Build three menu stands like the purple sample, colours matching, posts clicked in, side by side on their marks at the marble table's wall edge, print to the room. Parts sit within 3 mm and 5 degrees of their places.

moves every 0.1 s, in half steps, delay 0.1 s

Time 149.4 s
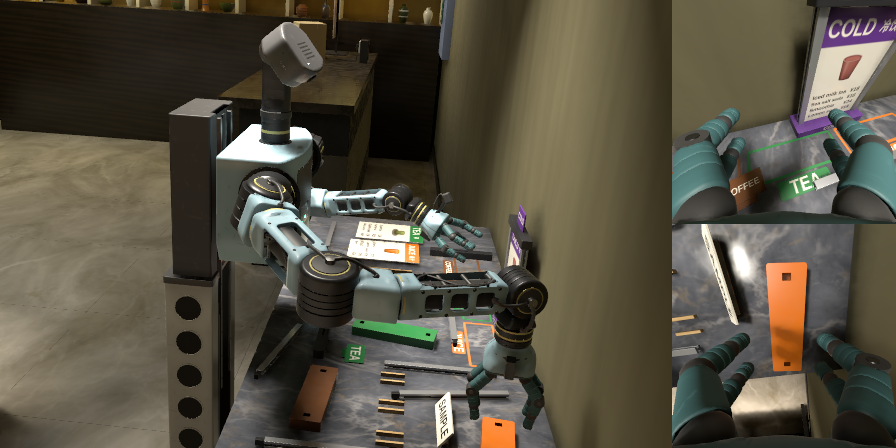C519 R578666499500600500597500476069t519457631i519542631m481543631r481457631e502610491 L595657667584541464460500408092t519554631i519446631m481447632r481554631e480649718

hold
hold
hold
R498500503
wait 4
R501528503
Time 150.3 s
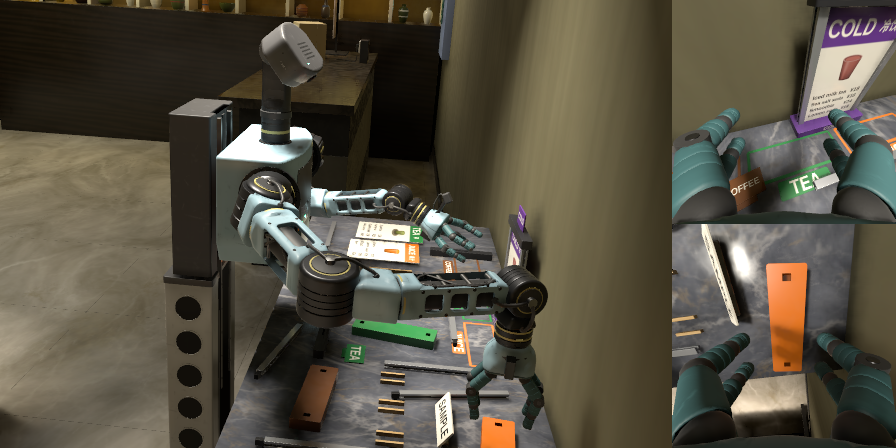C519 R578666500500600500597500476069t519457631i519542631m481543631r481457631e502610491 L595657667584541464460500408092t519554631i519446631m481447632r481554631e480649718

R504556505500498500500
R508582507
R509590508
R506584506e513522514
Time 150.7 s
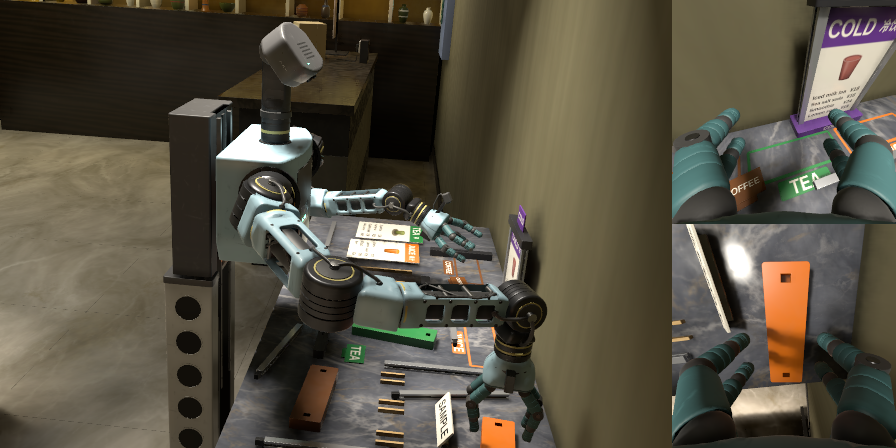C519 R580677500500600500597500477069t519457631i519542631m481543631r481457631e504613493 L595658667584541464460500408092t519554631i519446631m481447632r481554631e480649718

R502572505
R499550502
R497534501
hold
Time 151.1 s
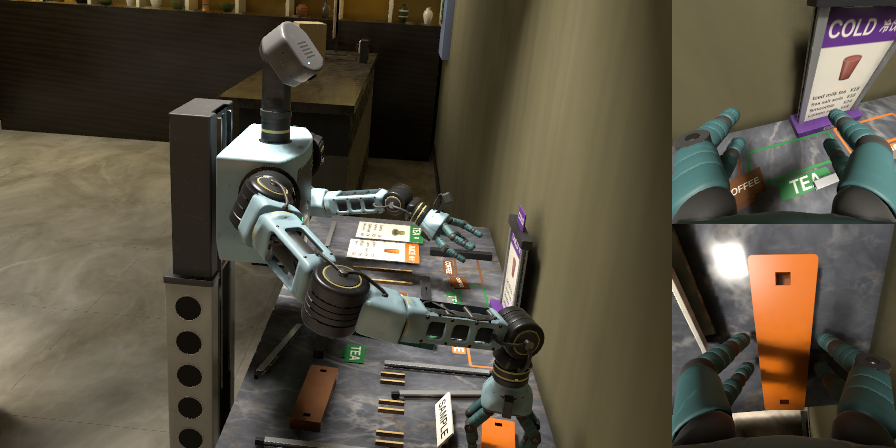C519 R580686501500600500597500477069t519457631i519542631m481543631r481457631e505616494 L595657667584541464460500408092t519554631i519446631m481447632r481554631e480648718

hold
hold
R497500501t500506500i500493500m500494500r500506500
Rt500512500i500487500m500488500r500512500
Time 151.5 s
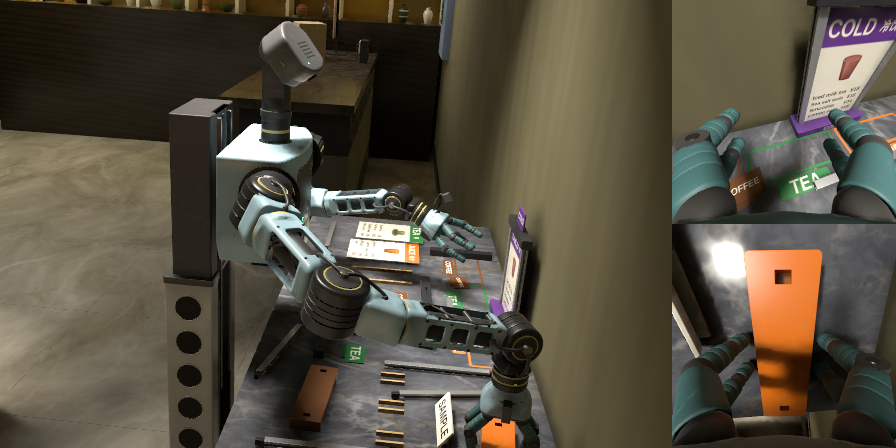C519 R580687501500600500597500477067t519458631i519542631m481542631r481458631e505616495 L595658667584541464460500408092t519554631i519446631m481447632r481554631e480648718

Rt500512500m500488500r500512500
Rt500504500i500498500m500497500r500503500
Rt500506499i500488499m500490499r500510499
Rt500516496i500472493m500473493r500526493
Rt500526492i500458484m500459485r500539485
hold
R499496502r500538486
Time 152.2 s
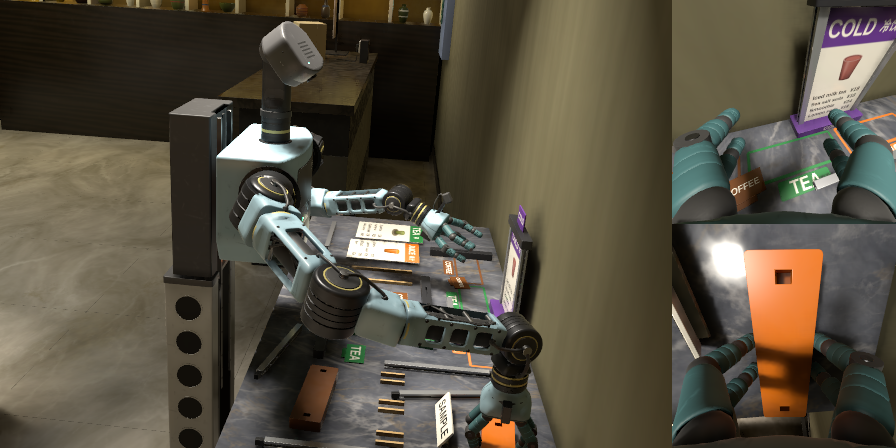C519 R580688501500600500597500477051t519467630i519534631m481534631r481467631e505616494 L595657667584541464460500408092t519554631i519446631m481447632r481554631e480648718

R499488502
R499476502
R499452502
R497436501
R497438501
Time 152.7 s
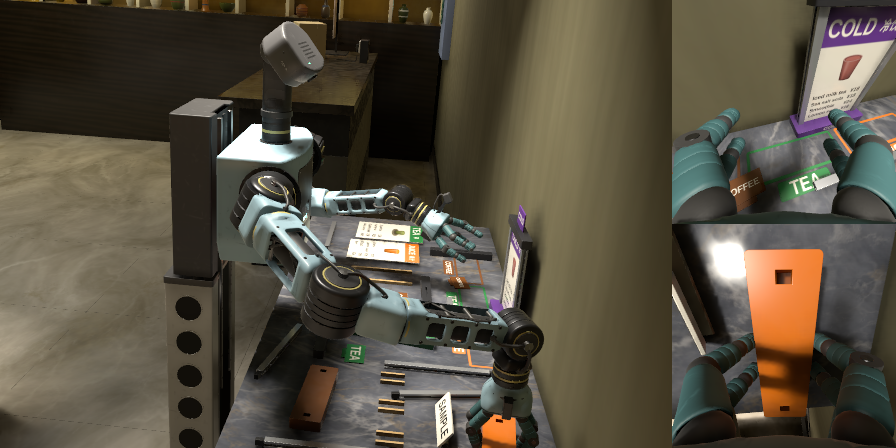C519 R580683501500600500597500477051t519467630i519534631m481534631r481467631e505615494 L596658667584541464460500408092t519554631i519446631m481447632r481554631e480648718

hold
hold
hold
hold
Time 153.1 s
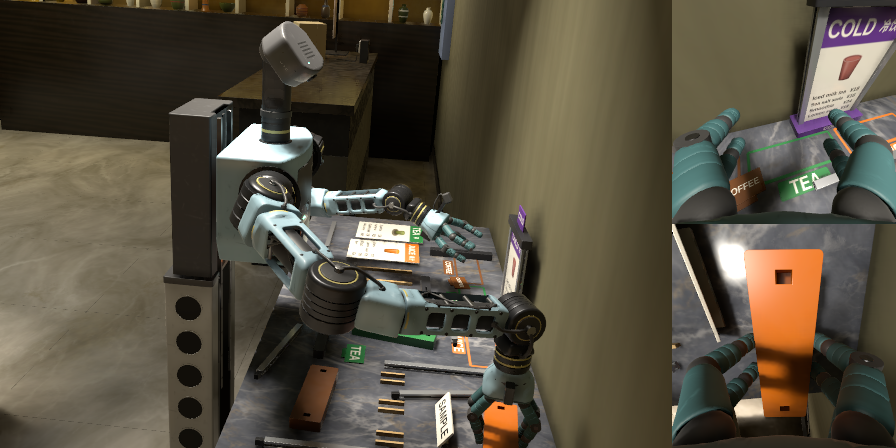C519 R580679501500600500597500477051t519467630i519534631m481534631r481467631e504613493 L596658667584541464460500408092t519554631i519446631m481447632r481554631e480648718

hold
R508494523
R518494542
R527496559
R529496562
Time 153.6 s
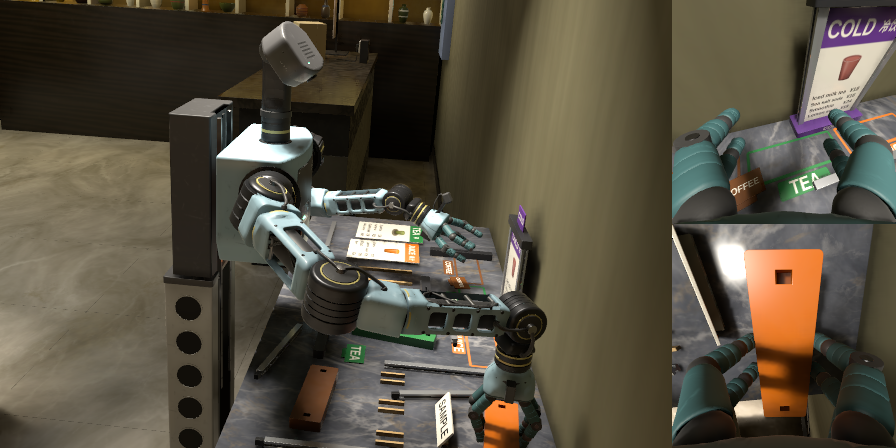C519 R582679504500600500597500477051t519467630i519534631m481534631r481467631e507614495 L595657667584541464460500408092t519554631i519446631m481447632r481554631e480648718

R525496553
R520496539
R510494524
R504494514
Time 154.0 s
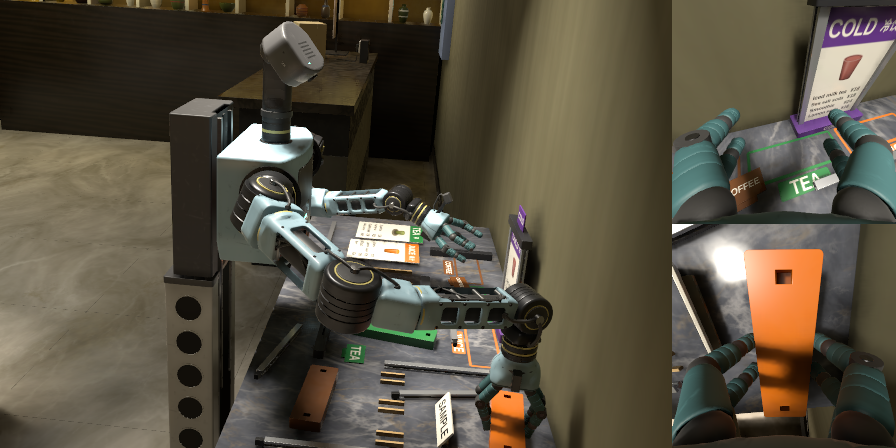C519 R586679512500600500597500477051t519467630i519534631m481534631r481467631e511615498 L596658667584541464460500408092t519554631i519446631m481447632r481554631e480648718

hold
hold
R499494502
hold
hold
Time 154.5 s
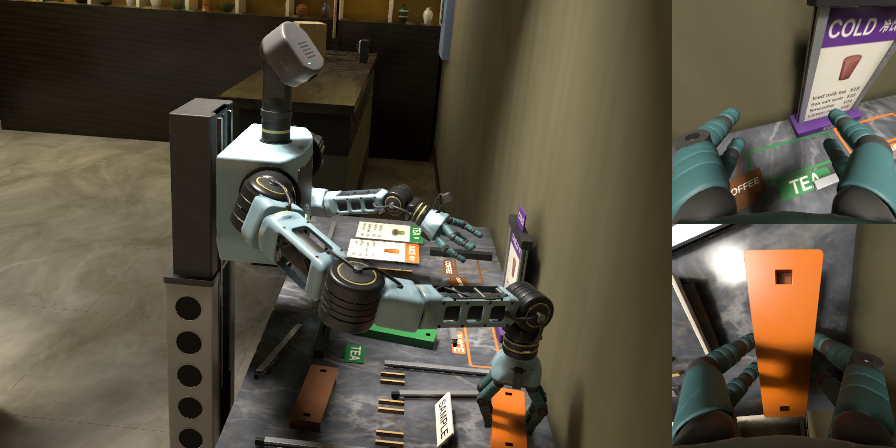C519 R586679513500600500597500477051t519467630i519534631m481534631r481467631e511615498 L596658667584541464460500408092t519554631i519446631m481447632r481554631e480648718

R499508502
R499520502
R499532502501502498500
R499534502
R499528502
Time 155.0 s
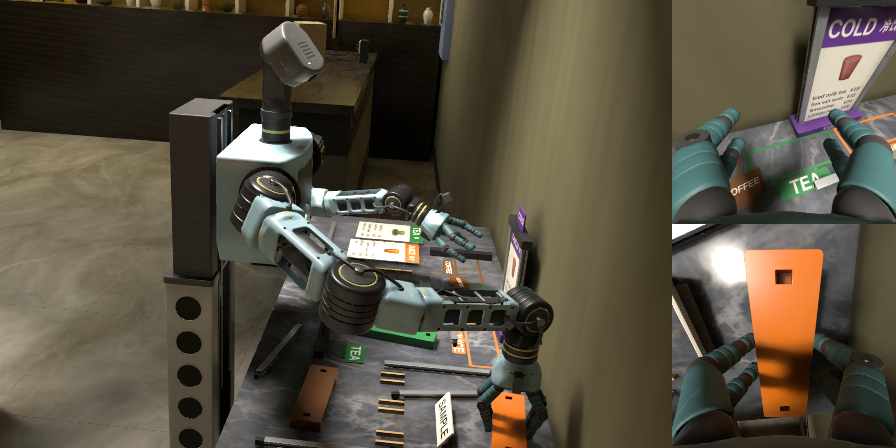C519 R587683513500600500597500477051t519467630i519534631m481534631r481467631e512617499 L596658667584541464460500408092t519554631i519446631m481447632r481554631e480648718

R497518501
R497512501
R497508501
hold
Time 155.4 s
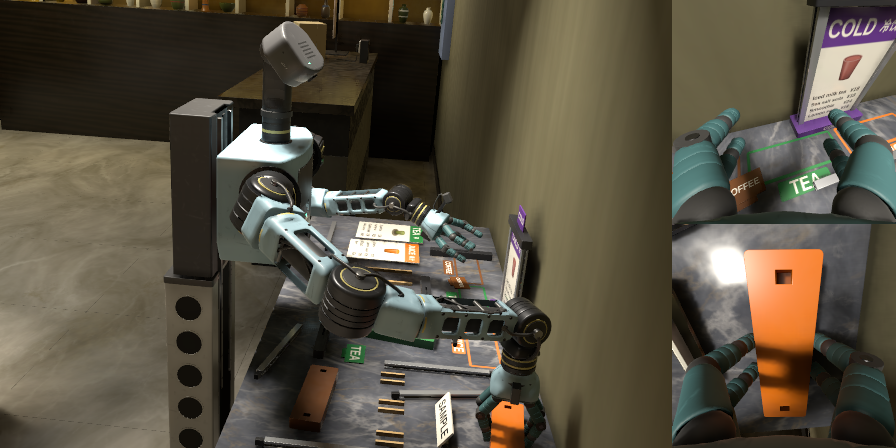C519 R587687513500600501597500476051t519467630i519534631m481534631r481467631e512618500 L596658667584541464460500408092t519554631i519446631m481447632r481554631e480648718

R497500501
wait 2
R497500501t500513498i500478495m500479496r500520496
Rt500499500i500499500m500499500r500499500
Rt500498500i500502500m500502500r500498500
Rt500496500i500504500m500504500r500496500
